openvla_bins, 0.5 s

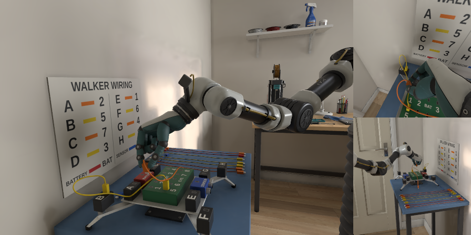R -69 105 486, -19 92 -33, -94 -7 34, 1, tips 15 36 124, 16 58 126, 7 45 62, -10 43 56, -22 42 51. Base. Camera 324, -4 -99 -16

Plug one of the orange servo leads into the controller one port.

131 143 135 122 131 129 0 128 124 130 128 131 129 128 128 129 128 128 129 128 127 129 128 128 128
